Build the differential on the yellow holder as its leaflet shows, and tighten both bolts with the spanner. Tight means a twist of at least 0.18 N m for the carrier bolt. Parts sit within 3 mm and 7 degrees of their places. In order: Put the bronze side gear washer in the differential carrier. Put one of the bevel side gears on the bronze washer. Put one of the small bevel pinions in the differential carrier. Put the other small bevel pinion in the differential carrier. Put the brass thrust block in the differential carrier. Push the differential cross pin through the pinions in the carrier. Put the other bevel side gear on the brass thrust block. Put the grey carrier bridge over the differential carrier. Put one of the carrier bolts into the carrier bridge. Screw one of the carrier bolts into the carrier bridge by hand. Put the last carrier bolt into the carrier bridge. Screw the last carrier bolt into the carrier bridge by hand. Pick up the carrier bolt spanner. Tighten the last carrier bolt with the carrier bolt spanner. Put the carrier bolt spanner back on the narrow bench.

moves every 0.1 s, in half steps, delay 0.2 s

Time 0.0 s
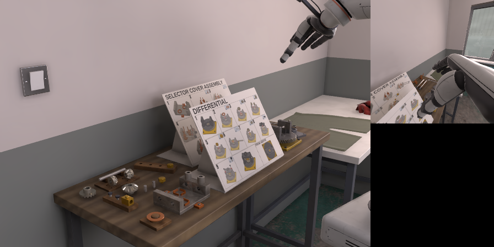C517 R593542599453574549545472585136t521485675i530648677m506649678r482650673l460647646e658510447

hold
Ri499500500m500497500
Ri497500500m500473498r500485502l500497502
Ri494500500m501438479r501441491l502469509
Ri493500499m502425446r502417458l509424494
Rm503448440r503433425l510415454
Rm502479459r502471437l506449436
Rm501496485l501488453
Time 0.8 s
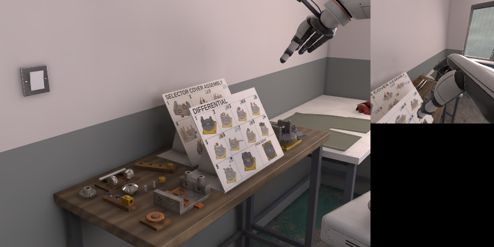C517 R593542599453574549545472585103t521484675i523645677m507572637r484571644l467584648e659510447

Rm500499491r501500493l500502483
Ri500501500r501500497l501502492
R485498499498496499500t500506501i500496500l501501495
R461496497496490495500t500511501i500490500
R433494493496484491500t500514501i500488500
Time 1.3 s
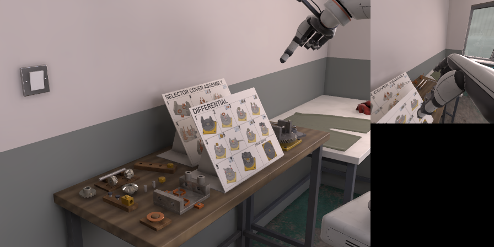C517 R592542599453574548544472586094t521486676i522642678m509562606r486557594l470556585e659510448

R410494490493478487500t500513500i500489500
R400496482493476487500t500512500i500488500
R396498478493474487500t500512500i500488500
R395500470493474487500t500512500i500489500
R398502465493474487500t500511500i500488500
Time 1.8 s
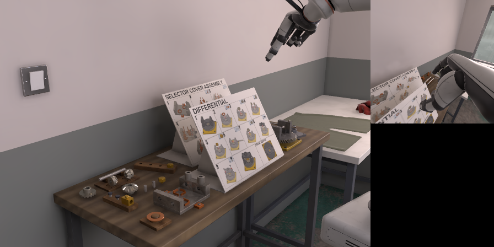C517 R571541595454581536526473593065t522506677i522623678m509562606r486557594l470556585e657506460

R401508460492474489500t500510500i500488500
R403512456494474490500t500510500i500495500
R406518451495474488500t500499500
R412520448495474488500t500509499i500488498m500500498r499501498l500500498
R416524445497476489500t500501500i500498500m500500499r499500500l501500500
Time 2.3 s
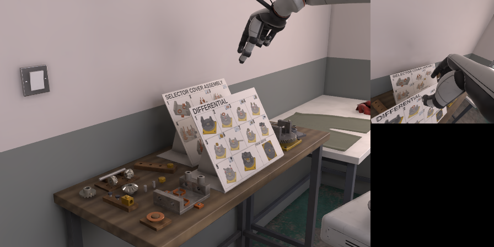C517 R543544584459589522501477597041t522523677i522608678m509562606r486557594l470556585e651503472

R420530443497476489500t500505500m500500501l500500501
R422534439497476489500m500500501r500500501l500500501
R425538437497476489500i499501500
R428540431497476489500
R435544431497476489500
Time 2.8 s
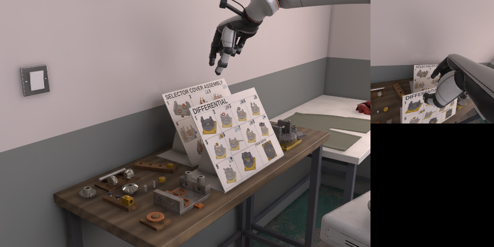C517 R521552567468594511477481595036t522526676i522606678m509562606r486557594l469556585e642503479

R440546431499478490500
R441550429499478490500
R446552427499478490500
R450554425498478492500
R455556423498480492500
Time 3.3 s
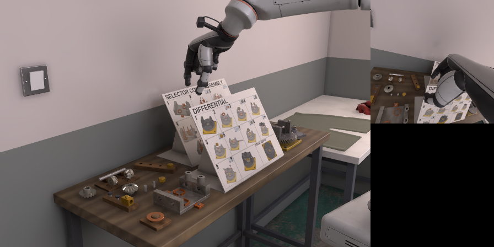C517 R503565548478597505455485588036t522527676i521606678m509562605r486557594l469556585e632503483

R457556424499480490500
R459560421499480490500
R463560421500480491500
R468560421500480491500
R471558423500480491500
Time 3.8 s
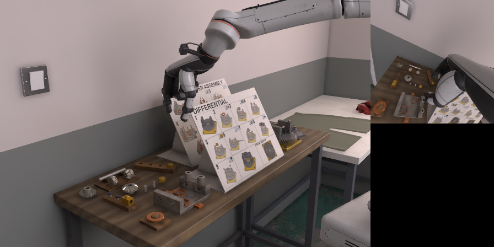C517 R489584523489599502437492577036t522527676i521606678m509562605r486557594l469556585e622505483

R473560419500480491500
R478558424499482493500
R483546439498486495500
R491532459500490496500
R497514480
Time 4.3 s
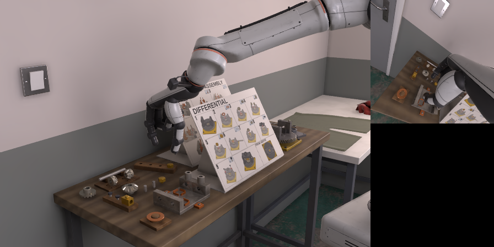C517 R483598504497600502425496566036t522527676i521606678m509562605r486557594l469556585e612508480

R501504494
R503498499499498502500
hold
hold
hold
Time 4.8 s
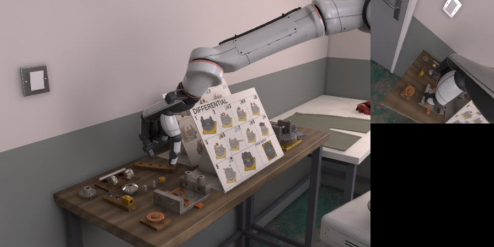C517 R482602500498600502422497563036t522527676i521606678m509562605r486557594l469556585e611508480

hold
R502496501
R504496500
R504496500
hold
hold
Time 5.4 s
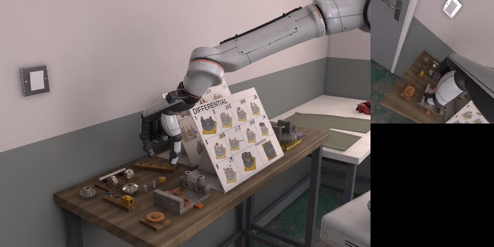C517 R482601500498600502422497563036t522527676i521606678m509562605r486557594l469556585e611508480

R502502501
R502518501
R503540499498502499500
R501566498498504499500
R498584499500504500500
R499588497500504500500
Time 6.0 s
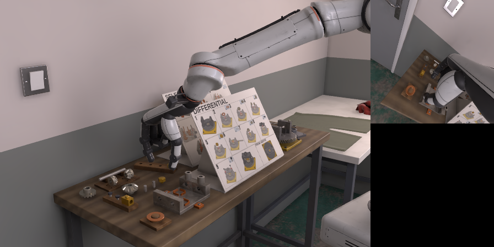C517 R482608500498600501423498564036t522527676i521606678m509562605r486557594l469556585e608510480

R499580497499504502500
R501556498501504503500
R503536499
R503514499
R502502501
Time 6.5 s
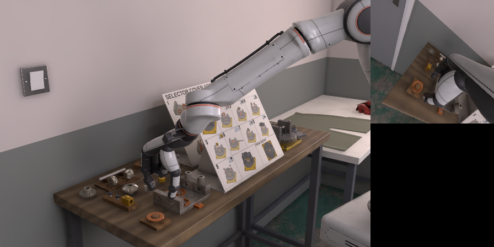C517 R481628500499600501425498566036t522527676i521606678m509562605r486557594l469556585e600514480

hold
hold
hold
R497508494t500502500i500497500
R489518487t500508499i501492499m500500498r500500498l501500498
R483532481t500502500i500498500m500501500r500501500l501500500
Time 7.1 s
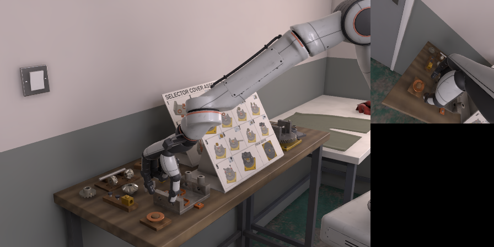C517 R481629500498600502425498567036t522527676i521606678m509562605r486557594l469556585e599514480

R479540480t501511498i501490498m500500498r500501498l501500498
R487542486t499499500i499501500m500500501r500500501l500500501
R498534495
R504522500t499495501
R503512499m500500501
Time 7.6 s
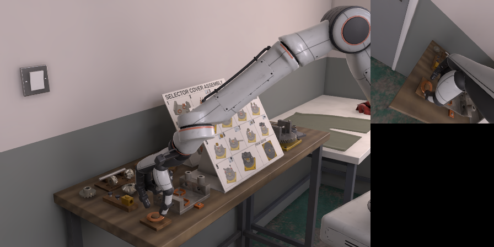C517 R476639495499600502425498567025t522534676i522600677m509561604r486557593l470556584e591519478

R502504501
hold
hold
hold
R503500499500502500500
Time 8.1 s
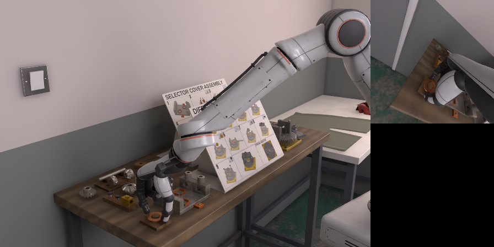C517 R476642495498600502425498566030t521531676i521602678m509561605r486557594l470556585e590520478

R503504499
R501508498
R500510500
R502508501
R503498499
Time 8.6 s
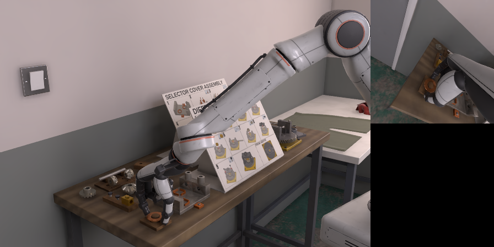C517 R476644495498600502426498567030t521531676i521602678m509561605r486557594l470556585e589520478

hold
Rt501500501
hold
R504498502
Rt501499500
Rt501498500i500501500
R502498501501500503500t501497500i500502501
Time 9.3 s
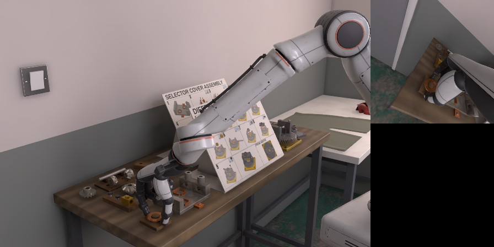C517 R476644495499600501426498567030t521531677i521602678m509561605r486557594l470556585e589520478

R504498502t500502500i500499500
Rt500506500i500495500
Ri500494500
R502498501t500501500i500499500
R502498501t500504499i500496499m500500499r500500499l501500499
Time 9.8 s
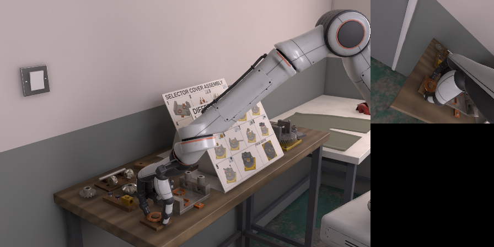C517 R476644495498600502426497567028t522532677i521601679m509561605r486557594l470556585e590520478

Rt500508498i501493498m500500495r500500496l501500496
hold
Rt500508499i501492499m500500495r500500496l501501496
Rm500500495r500500496l501501496
Rr500500496
Rm500500496r500501496l500501497
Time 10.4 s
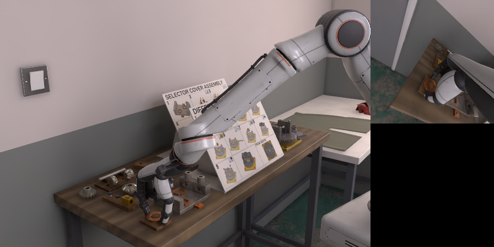C517 R476644496498600502426497567026t522533677i522600678m509562598r486557588l470557579e590520478

Rm500500496r500501496l500501497
hold
Rm500501496r499501496l500501497
R502494501
R503488499
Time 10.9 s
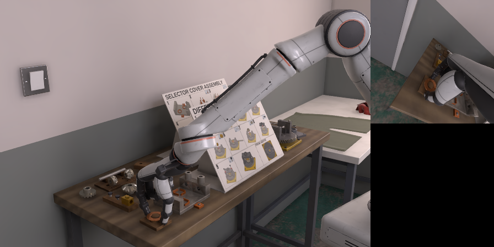C517 R476644495497600502426497567026t522533677i522600678m509562592r486558582l470558574e590520478

R503474499m500502498r500502499l500501499
R502462501
R500438500
R500418500t501508498r499502499
R503402499
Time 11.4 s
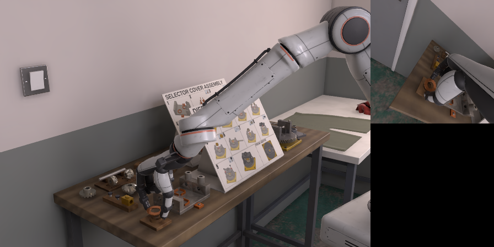C517 R476636496497600502426497567028t522533677i522600678m509564589r486560580l469560573e594517478

R504394500
R503390499
R503390499501500498500
R504392502
R508390507
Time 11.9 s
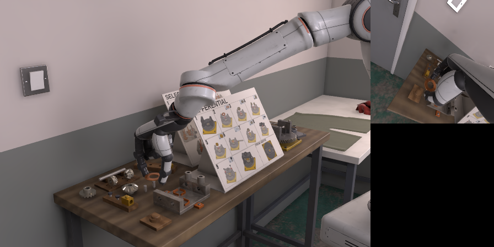C517 R477607495497600502426496567027t522534676i522600678m509564589r485561580l469560572e605511478

R526404523
R548424542
R568448560
R576474569
R581490574
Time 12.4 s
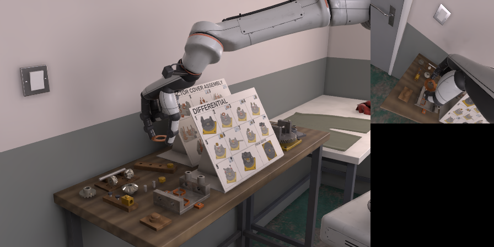C517 R486585504497600502426496567027t522534676i522600678m509564589r485561580l469560572e618506480

R582496572
R582498572499500497500
R582498572
R582498574
R582498574501500498500
